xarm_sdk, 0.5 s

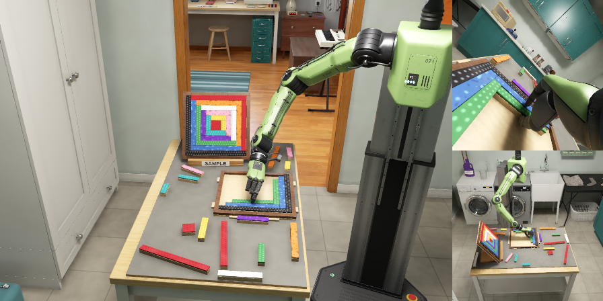R 327 -472 41, 41 -9 -91, 88 32 36, 14, tips 15 26 124, 15 67 125, 7 45 64, -10 42 57. Base. Camera 1574 -45 946, -81 -35 -47, -40 92 0
arm.set_servo_cartesian([326.8, -472.0, 41.2, 158.4, 11.8, 105.2])
arm.set_gripper_position(128)
arm.move_thumb(15.0, 26.5, 123.8)
arm.move_index(15.2, 66.9, 125.3)
arm.move_middle(6.6, 44.9, 63.9)
arm.move_ring(-10.3, 42.1, 56.5)
base.move(0.0, 0.0, 0.0)

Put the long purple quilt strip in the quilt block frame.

arm.set_servo_cartesian([327.1, -472.3, 61.9, 163.1, 8.8, 106.5])
arm.set_gripper_position(150)
arm.move_thumb(14.9, 24.9, 124.8)
arm.move_index(15.2, 68.0, 125.3)
arm.move_middle(6.6, 44.8, 70.8)
arm.move_ring(-10.2, 40.3, 65.3)
base.move(0.2, 0.0, 0.0)
